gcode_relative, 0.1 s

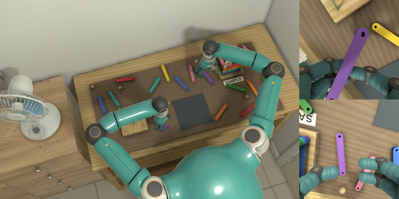R 546 -291 88, 1 0 -100, -10 99 0, 27, tips 0 -23 130, 12 21 131, -12 21 131. L 395 40 89, 0 -1 -100, 70 -71 1, 0, tips 0 8 129, 12 -5 131, -12 -5 131. Base. Camera -126 250 1585, 40 -13 -91, -43 -90 -7

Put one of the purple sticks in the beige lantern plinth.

T1 G91 G1 X0.0 Y0.0 Z0.0 A0.0 B0.0 C0.0 S26.7
T2 G91 G1 X-0.2 Y-1.4 Z-3.6
T2 M100 (thumb) 0.0 -2.3 -1.2
T2 M100 (index) 0.0 2.0 -0.7
T2 M100 (middle) 0.0 2.0 -0.7
